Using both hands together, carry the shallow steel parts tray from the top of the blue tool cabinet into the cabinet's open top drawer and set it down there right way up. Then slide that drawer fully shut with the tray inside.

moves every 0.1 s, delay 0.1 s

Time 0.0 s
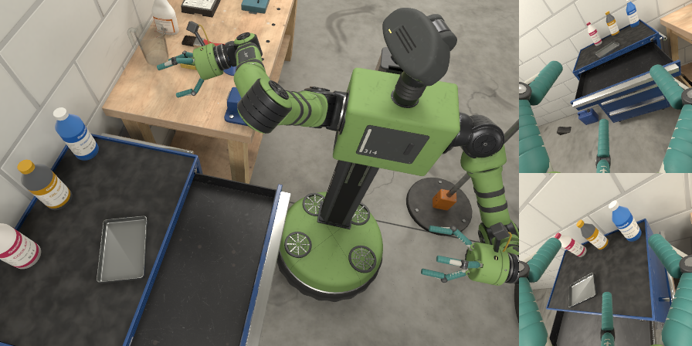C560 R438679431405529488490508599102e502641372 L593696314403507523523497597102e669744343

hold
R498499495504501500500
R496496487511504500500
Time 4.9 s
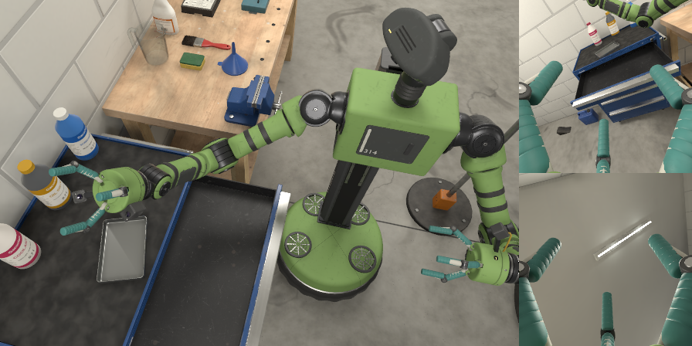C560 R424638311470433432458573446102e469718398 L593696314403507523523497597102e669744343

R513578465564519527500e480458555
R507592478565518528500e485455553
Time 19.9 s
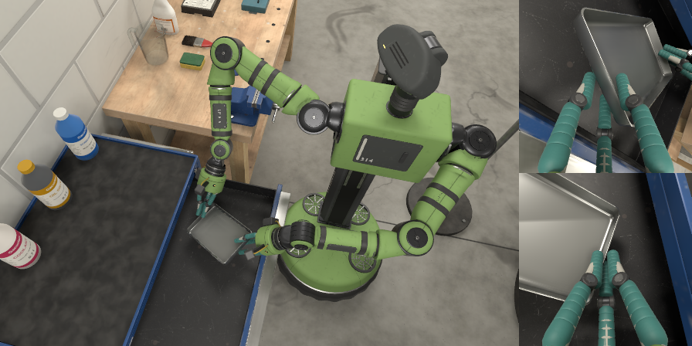C560 R453777374470571437408460497007e477684456 L487769344430570511439432541029e597725334

R503519502498500493500 L500510503499500495500
R502514502 L500507503
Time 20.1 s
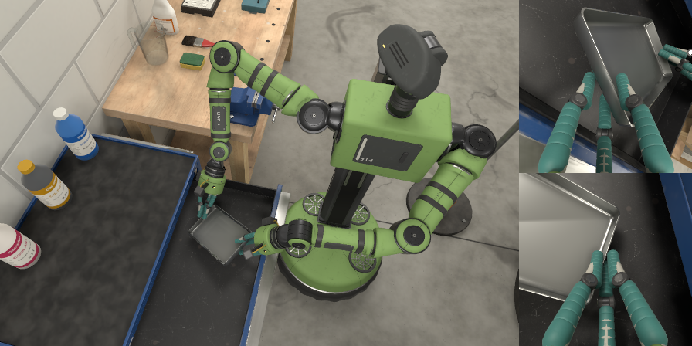C560 R453781374473572436407463498007e477687456 L487771345432573511436435542029e596724335

R502508501 L500504502500499499500
hold
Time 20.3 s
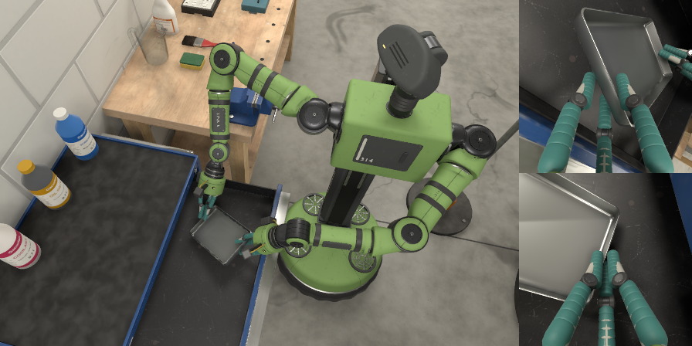C560 R453782374474572435407464498007e477689457 L487772345433574510435436542029e595724335

R502502500500500498500 L500501501501500500500
R501502500
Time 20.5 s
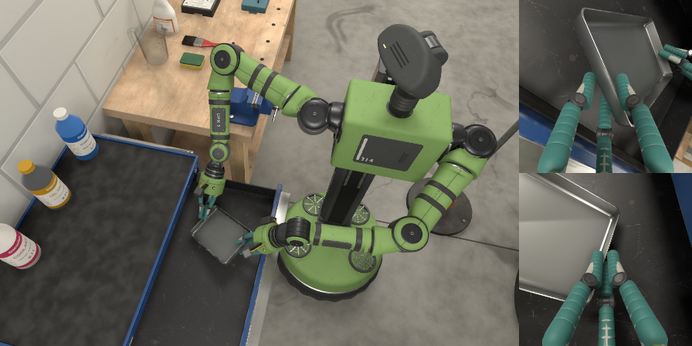C560 R453782375474571435407464498007e477689457 L487772345433574510436436542029e595724335

hold
hold
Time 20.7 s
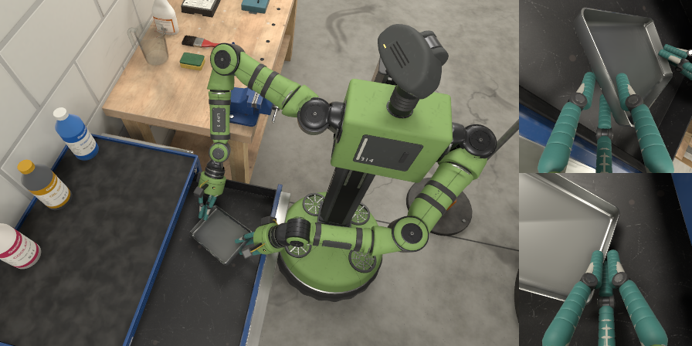C560 R453782375474571435406465498007e477689457 L487772345433574510435436542029e595724335

hold
L499501500501500500521
hold
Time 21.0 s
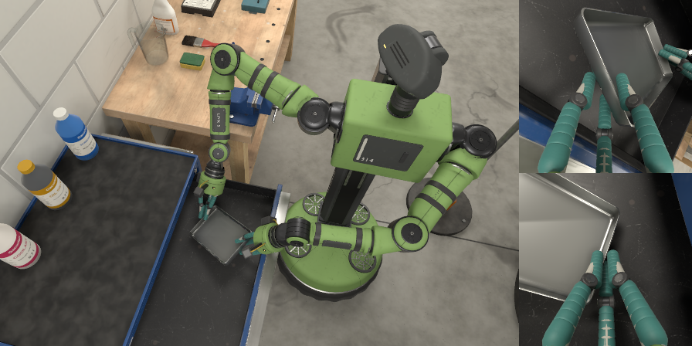C560 R453782375474571435406465498007e477689457 L487772345433574510436436542029e595724335

hold
L500500499
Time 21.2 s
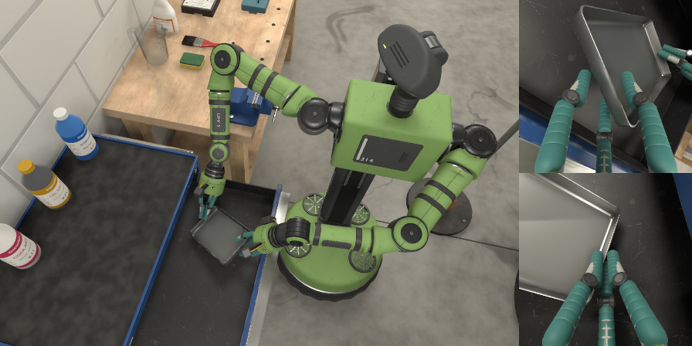C560 R454782375475571435406465498007e477689457 L487772345433574510436436542050e595724336

L504497499
L509490498
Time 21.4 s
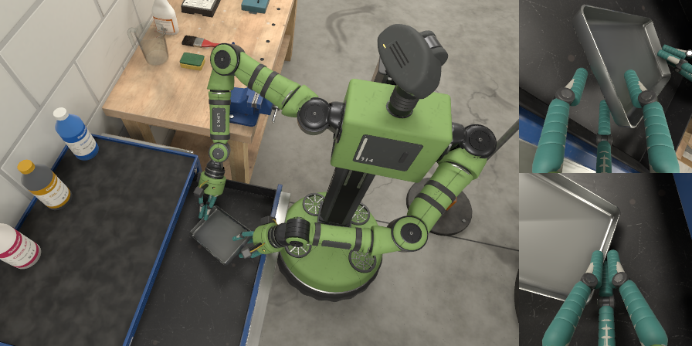C560 R454782375475571435406465498007e477689457 L487772345433574510436436542050e595724335

L516483497e516489484
R500502500501500500500 L522477496e520486480
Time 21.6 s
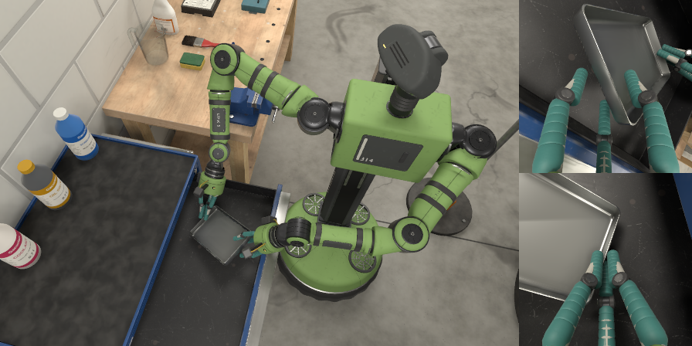C560 R454782375475571435406465498007e477689457 L489771345433574510435436542050e597723333

R501502500502500503500 L528473495e526483477
R502503500503500506500e498501498 L533469495
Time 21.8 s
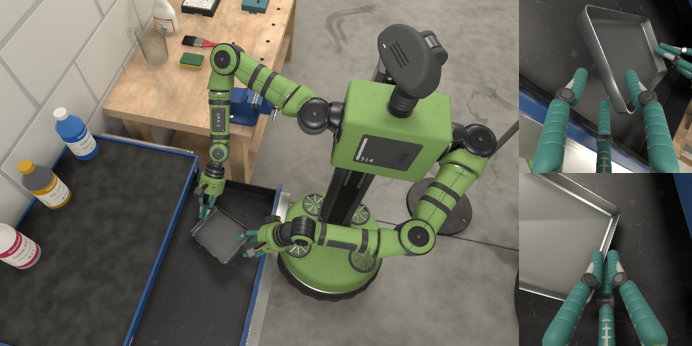C560 R454782375474571435406465498007e477689457 L492767344433574510435436542050e601720330

R503503499504500509500 L540465493
R503503499505499511500 L547461492
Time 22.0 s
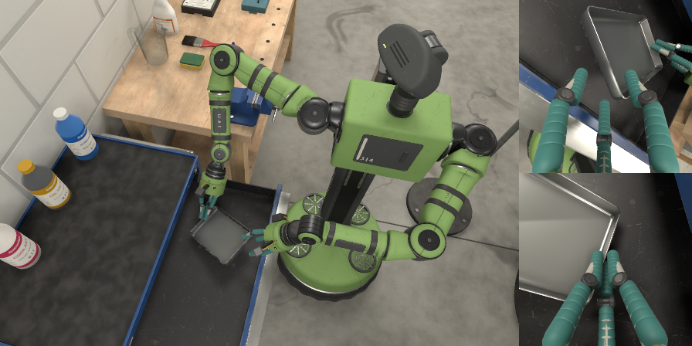C560 R454783374472571436407462498007e476689457 L496763344433574510436436542050e603719328

R504503499505500513500 L554460491501500502503
R504504499505500515500 L559461491502499504500
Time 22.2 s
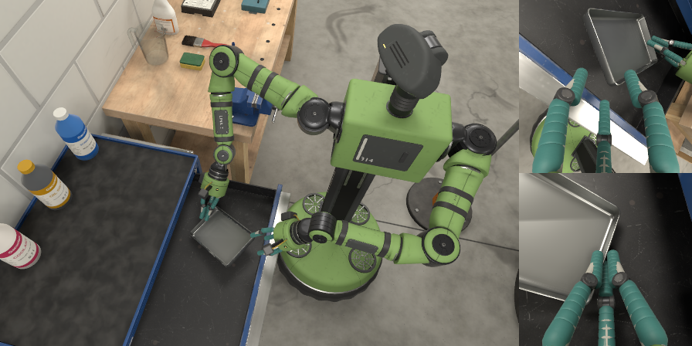C560 R454783374466571438411455497007e475690455 L505755342433574510436436542050e614715321

R504503499505500515500 L564466491502499506512
R503503499505500514500 L567470490503499508500
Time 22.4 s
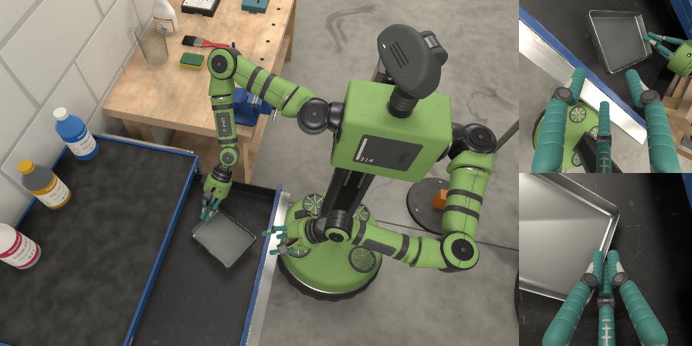C560 R455784374460569439415447496007e474691453 L515749341431572510437434541056e625713318

R503502499505499512500 L569476490503499509511e582499492
R502501499503500509500 L571481491503499509500e584502500
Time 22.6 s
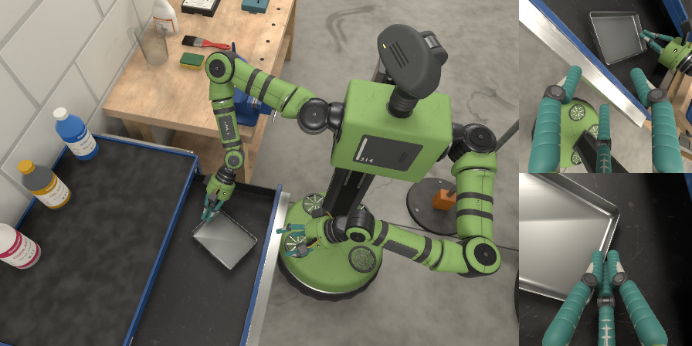C560 R455784374455567442420441494007e472693451 L525744339428568510440430539067e638713316

R502500499502500506500 L571484492503499508506e586500507
R501500500501500504500 L572487492503499507500e585502516
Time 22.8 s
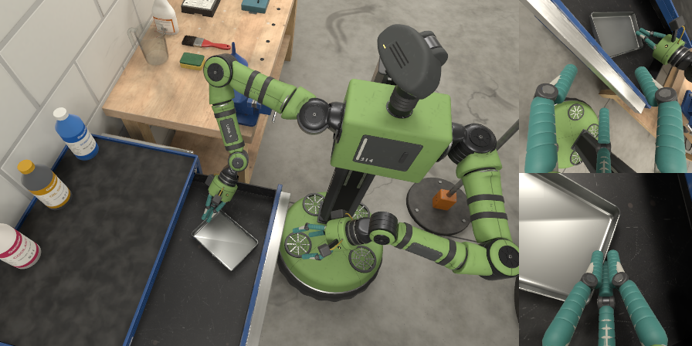C560 R456784374451566443423437492007e471693450 L537741337424564511443427538077e651713316

L572489492502500505500
R500501500 L572492492502500504500
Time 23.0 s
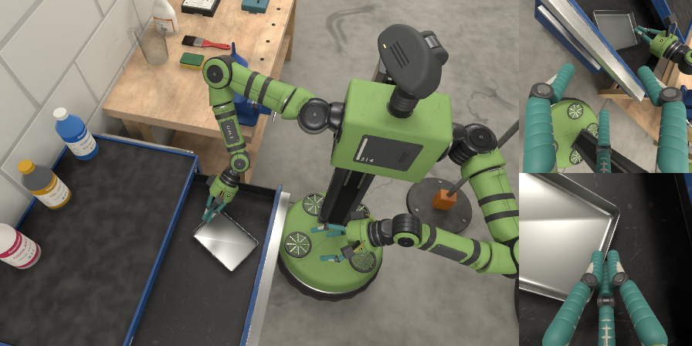C560 R456784374450566444424435492007e471693449 L548739336421561511446424536080e665714319

R500501500499500501510 L570493492501500503500
R500501500499500500509 L565495493501500502500
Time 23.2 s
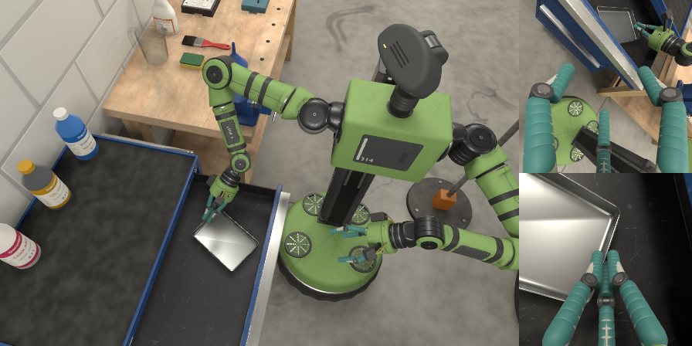C560 R456784374450566444425435491007e471693449 L560737335420559511448423536080e678713325

L556496494501500502503
L544497495501500501503
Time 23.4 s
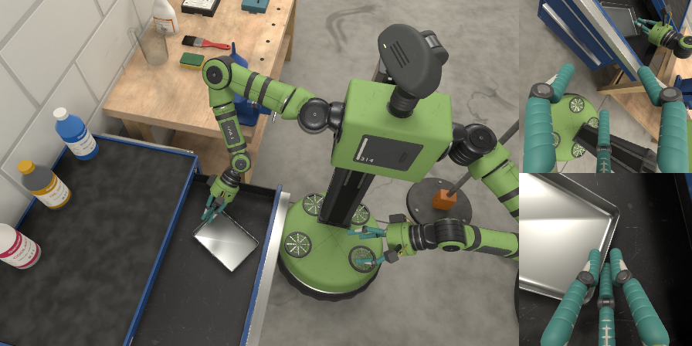C560 R456784374449565443425434492017e471694449 L568737334419558511448422535080e684713328

L530498496
hold
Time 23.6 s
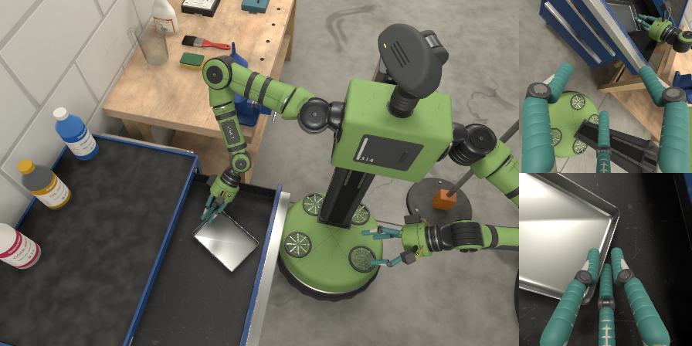C560 R456784374450565443425435492017e471694449 L578736333419557511449421535083e694712337

L506500499
hold
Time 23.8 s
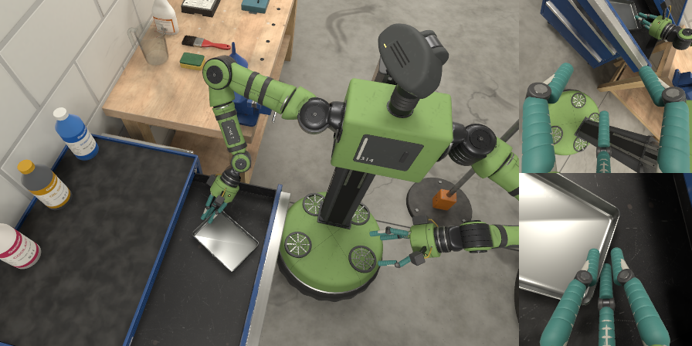C560 R456784374450565443425435492016e471694449 L580736333419557511449421535083e695711338

hold
hold
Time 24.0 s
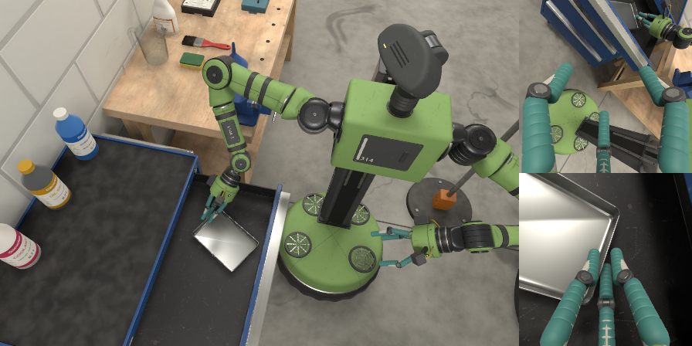C560 R456784374450565443425435492016e471694449 L581736333419557512449421535083e695711338

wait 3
R499489500500500500504
R498478500
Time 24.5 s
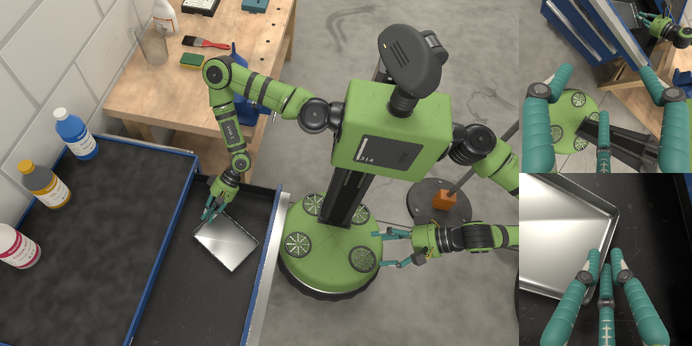C560 R456784374450565443425435492019e471693449 L581736333419557512449421535083e695711338

R498463500
R500456496e517475520
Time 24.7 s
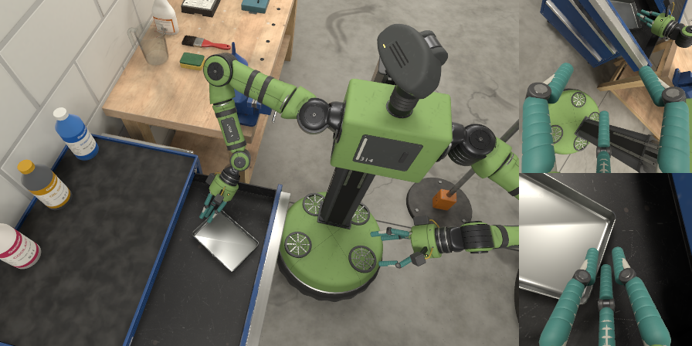C560 R456781374450565443425435492020e472692451 L580736332419557512449421535083e695711338

R502457480
R503463460
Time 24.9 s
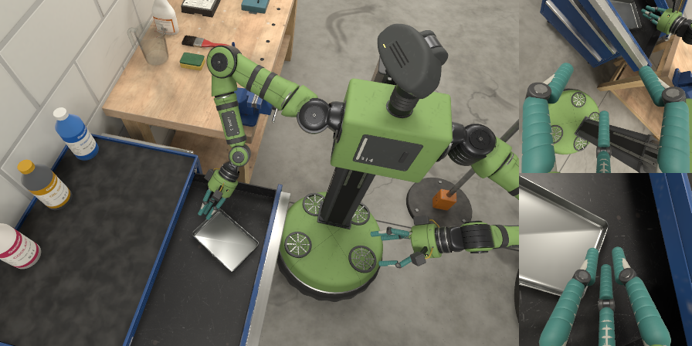C560 R456771373449565443425435492020e476686455 L581736333419557512449421535083e695712338

R503473442 L500500499
R504481430
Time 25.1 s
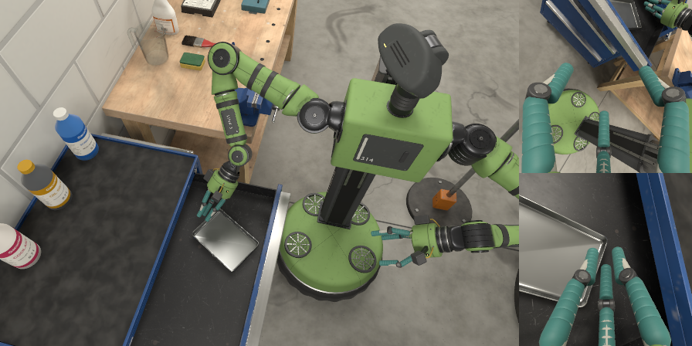C560 R456766364450565443425435492020e473686451 L581736333419557512449421535083e695712338

R506486424500501501500
R509489421
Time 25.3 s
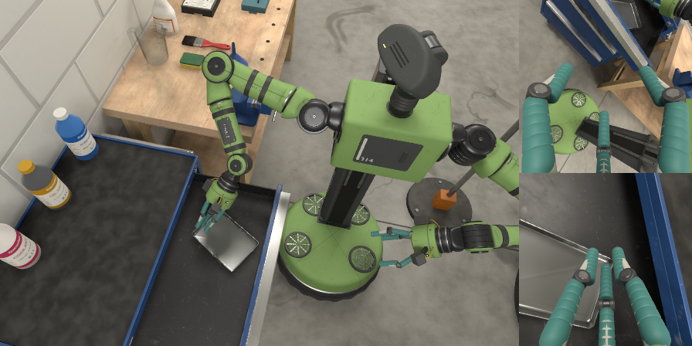C560 R457764352449565443425435492020e468691443 L581736332419557512449421535083e695712338

R515490421501502501500
R520490421501503501500
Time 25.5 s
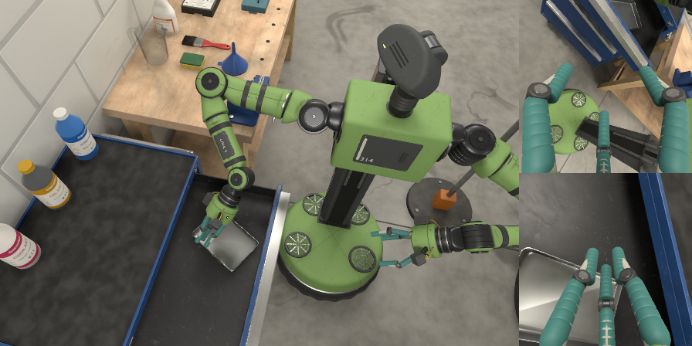C560 R458763343449565444425434492020e466695438 L581736332419557511449421535083e695712338

R529490423501503501500e494548419
R536489426501504501500
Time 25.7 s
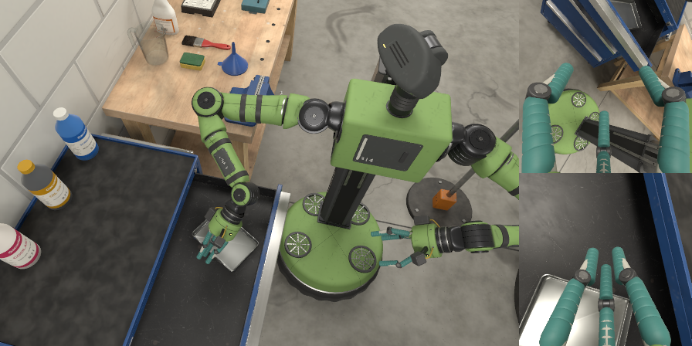C560 R462761327447565446425434493020e463708419 L581736332419558511449421535083e695711338

R544489431502504502500
R551489436502505502500
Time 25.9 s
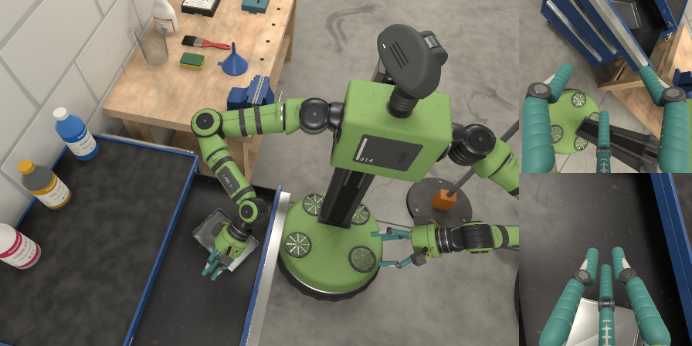C560 R468759315446566447425434494020e464714405 L581736332419558511449421535083e695711338

R557490441502505502500
R561490444502506502500
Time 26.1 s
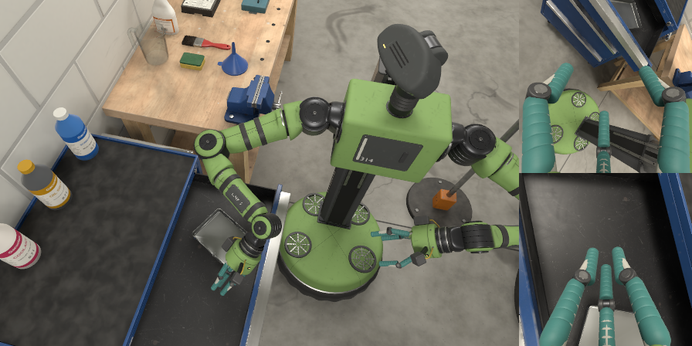C560 R477757305444566450426433495020e468719391 L581736332419558511449421535083e695711338

R564493448502506502500
R566497450503507503500
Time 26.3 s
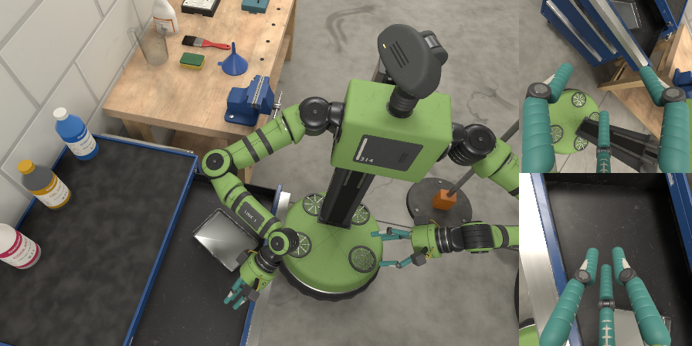C560 R487756297441566453426432497020e476722377 L581736332419558511449421535083e695711338

R566505452504509503500e565500425
R563514454505511504500e573497431
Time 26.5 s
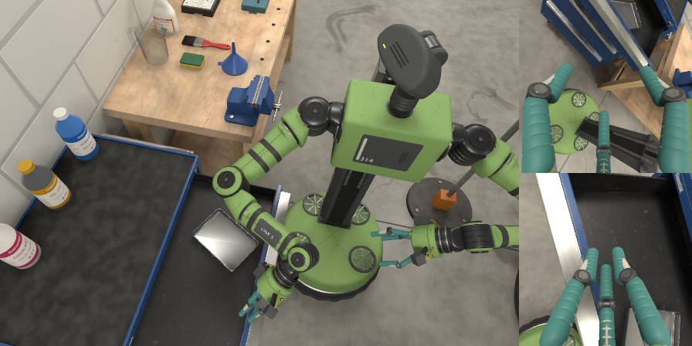C560 R497756289438566457427431499020e485723365 L581736332419558511449421535083e695711338

R552530464505512504500
R537543476505512505500
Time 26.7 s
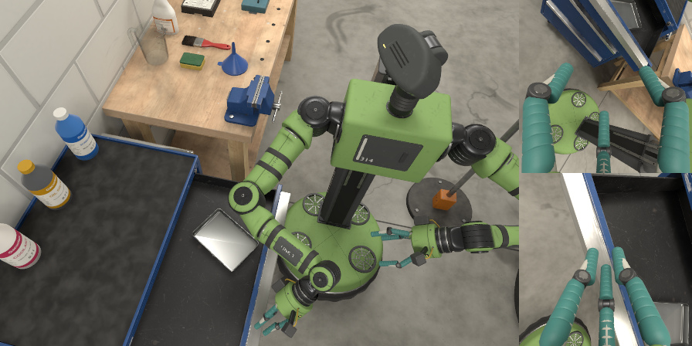C560 R507760282434566464429430502020e498722354 L581736332419558512449421535083e695712338

R514548490503509503500
R494544499502505502500
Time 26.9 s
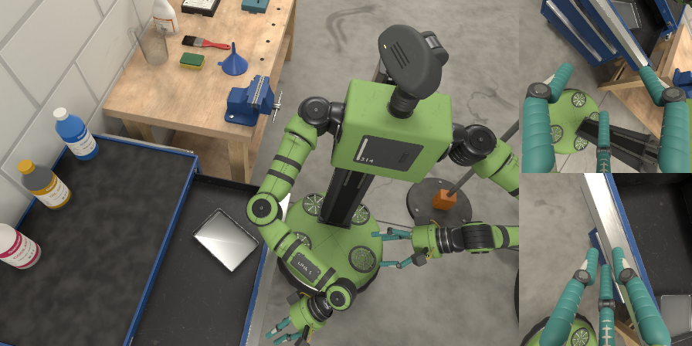C560 R511767279430565470431427504020e507725350 L581736332419557512449421535083e695712338

R477531505
R467519509
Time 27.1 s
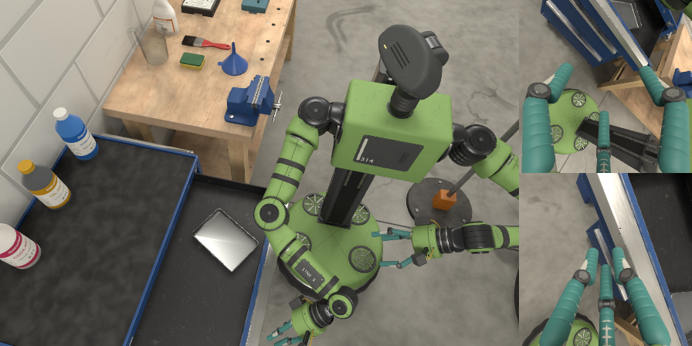C560 R509774279429564472432427505020e507728351 L581736332419557512449421535083e695712338

R457509511
R447505513
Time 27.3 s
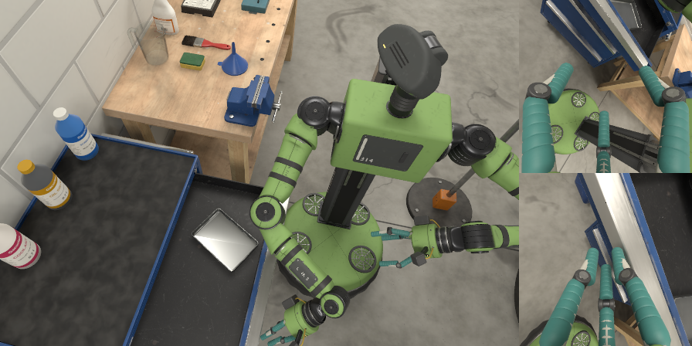C560 R506774280429564471432427505020e505728352 L581736332419557512449421535083e695712338

R435505516
R429505517500502499500
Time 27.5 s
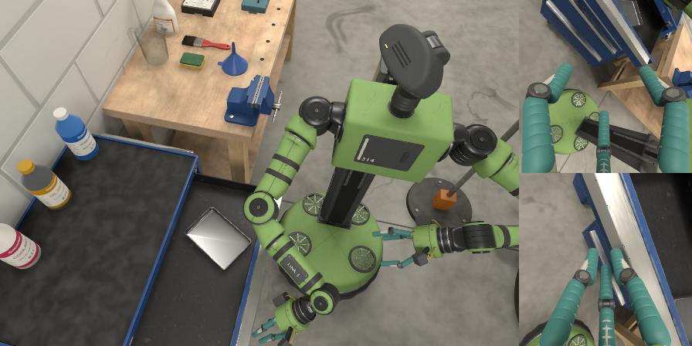C560 R495775283429564471432427505019e497728357 L581736332419557512449421535083e695712338

R428504518
R429503518
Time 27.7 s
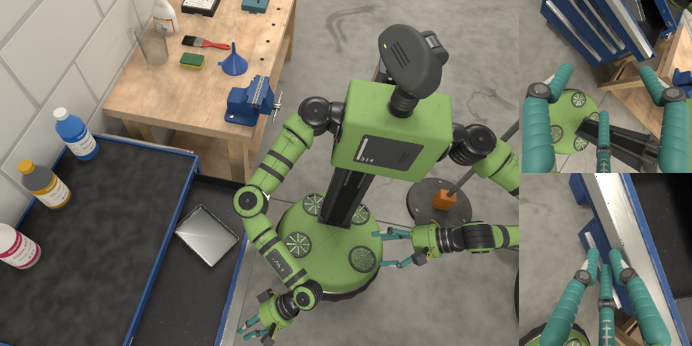C560 R484775285429564471432427506019e490727361 L581736333419557512449421535083e695712338

R430502518
R429501518501501500500
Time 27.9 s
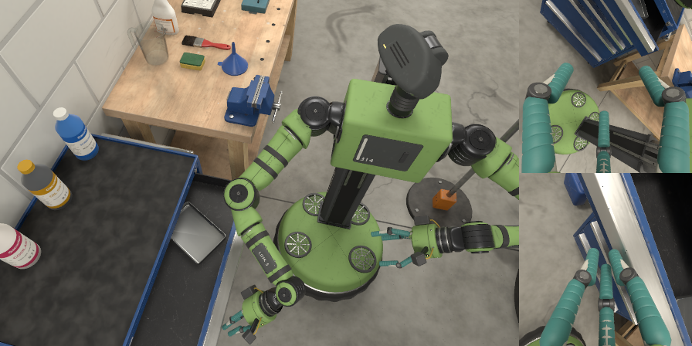C560 R474776288429564471432427506019e485726366 L581736332419557512449421535083e695712338

R428502518
R428502519501502500500
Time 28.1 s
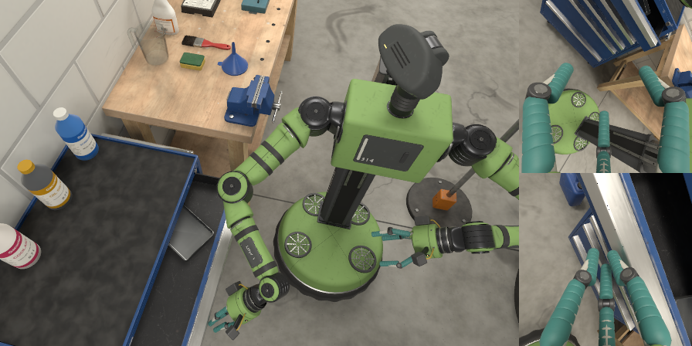C560 R463775290429564472432427506018e480724371 L581736332419557512449421535083e695712338

R433502518
R439502516
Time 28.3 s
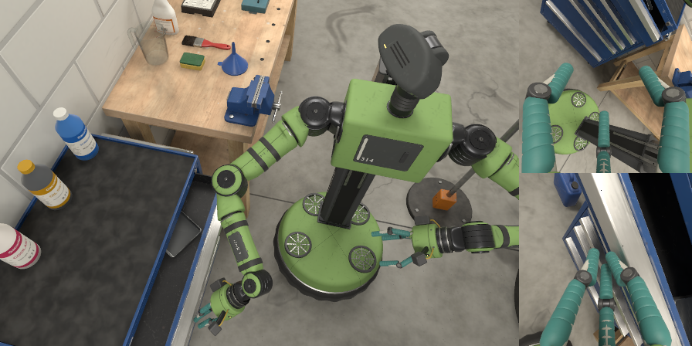C560 R452776293429564472432427506018e477723375 L581736332419557512449421535083e695712338

R448502514
R456501512
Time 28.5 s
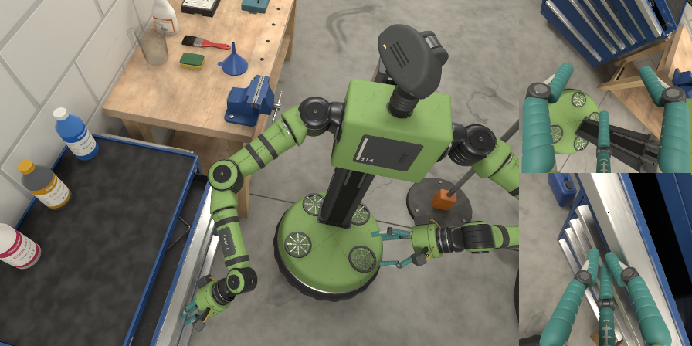C560 R444776295429565473432427506018e475722378 L581736332419557512449421535083e695712338

R465501510
R474501508
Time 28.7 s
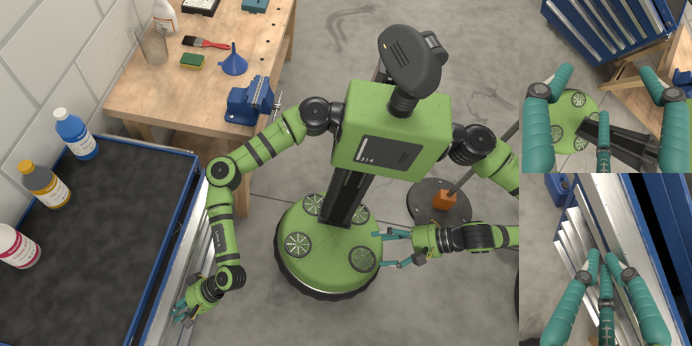C560 R438776296429565473432427506017e474722380 L581736332419557512449421535083e695712338

R483501506
hold
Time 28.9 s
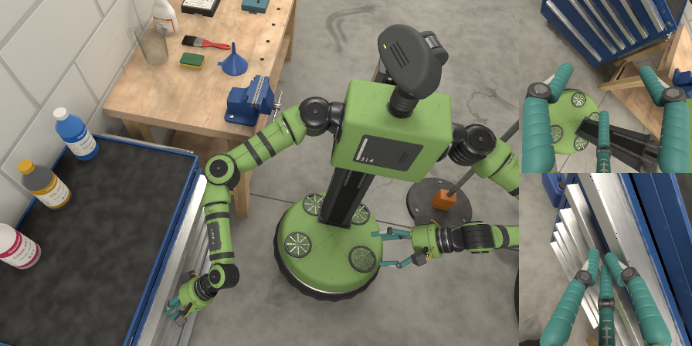C560 R434776297429565473432427506018e473722381 L581736332419557512449421535083e695712338

hold
hold
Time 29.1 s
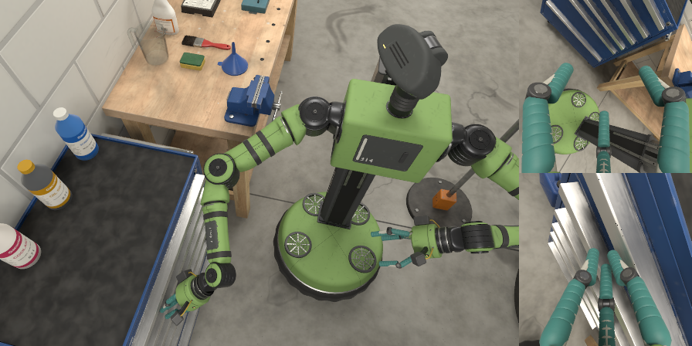C560 R433776298429565473432427506019e473722381 L581736332419557512449421535083e695712338

hold
hold
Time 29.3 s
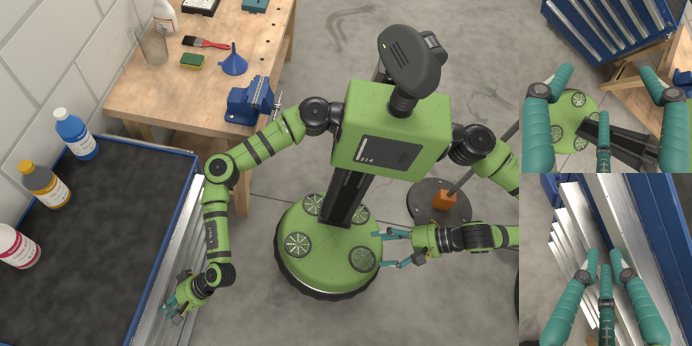C560 R434776298429565473432427506019e473722381 L581736332419557512449421535083e695712338

R512497497
R525494493500500500533
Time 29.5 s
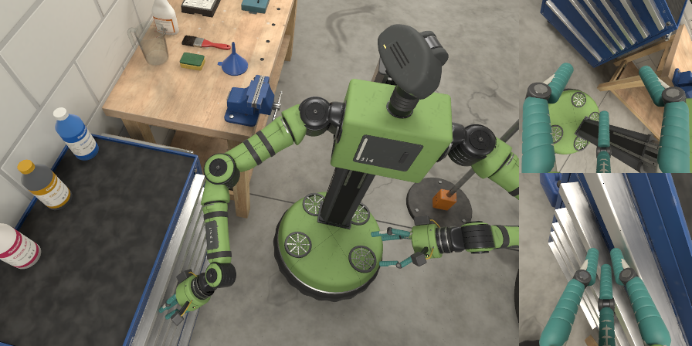C560 R434776298429565473432427506020e473722381 L581736332419557512449421535083e695712338

R542485489
R550476487500500500540
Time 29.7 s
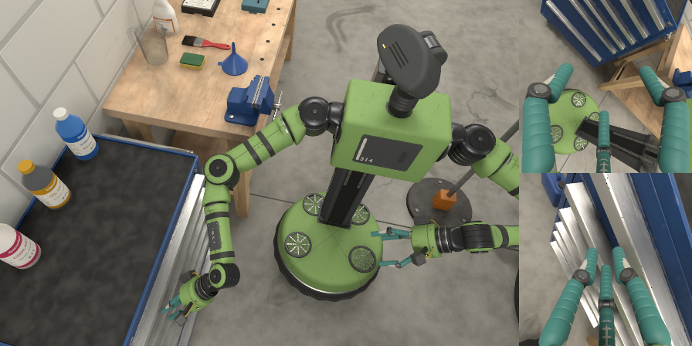C560 R440774296429565473432427506037e474722379 L581736333419557512449421535083e695712338

R552467487500500500540
R548462488500500500540
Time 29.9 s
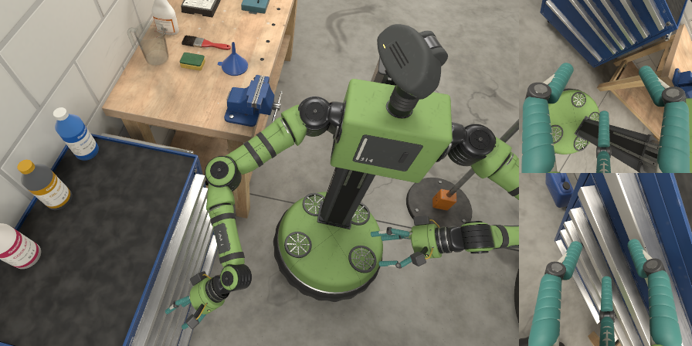C560 R448770294429565473432427506076e475721377 L581736332419557512449421535083e695712338

R540464491500500500526
R530469493
